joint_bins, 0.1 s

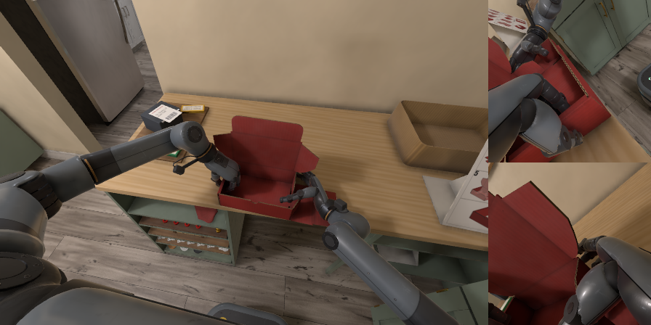R joints 3 40 -42 108 51 -1 67, 527 -43 857, 14 98 -16, 99 -15 -5, 96, tips 16 -26 116, 30 116 118, 6 117 119, -19 117 115. L joints 33 59 -49 89 -79 62 105, 482 147 833, 4 3 -100, 6 100 3, 5, tips 17 -29 124, 24 -51 123, 6 -50 124, -14 -42 55. Torso joints 658. Base. Head 12 50. Camera 122 13 1409, 63 13 -76, 21 -98 0

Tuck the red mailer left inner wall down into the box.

126 125 133 131 127 119 131 255 128 128 128 128 128 128 128 128 128 128 128 128 129 131 129 133 128 129 132 0 128 128 128 128 128 128 128 128 128 128 128 128 128 128 128 128 128 128
